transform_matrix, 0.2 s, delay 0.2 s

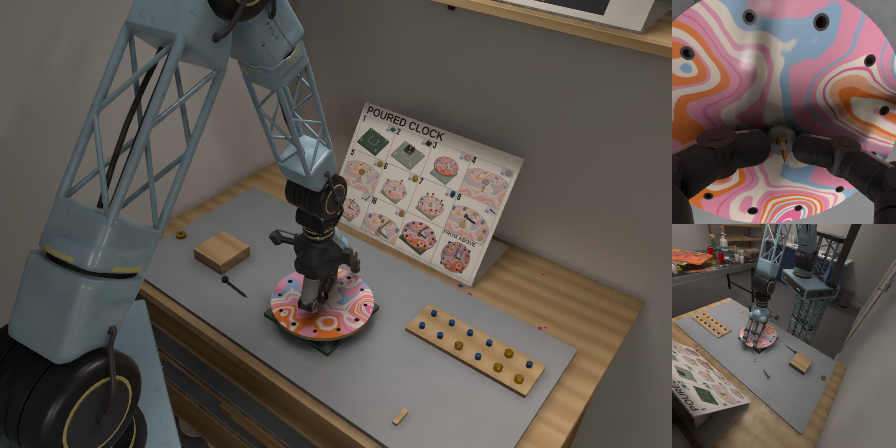R 513 330 919, 9 8 -99, 71 69 12, 15, tips 0 -22 158, 30 100 174, 0 16 160, -30 101 173. Camera 164 -516 1778, 32 74 -59, 92 -39 2
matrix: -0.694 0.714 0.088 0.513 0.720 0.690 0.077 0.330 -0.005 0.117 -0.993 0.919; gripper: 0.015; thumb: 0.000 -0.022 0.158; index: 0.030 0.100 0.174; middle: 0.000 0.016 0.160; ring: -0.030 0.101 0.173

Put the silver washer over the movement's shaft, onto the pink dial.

matrix: -0.694 0.713 0.101 0.513 0.720 0.687 0.097 0.329 0.000 0.140 -0.990 0.917; gripper: 0.001; thumb: 0.000 -0.019 0.157; index: 0.030 0.100 0.173; middle: 0.000 0.012 0.157; ring: -0.030 0.100 0.173
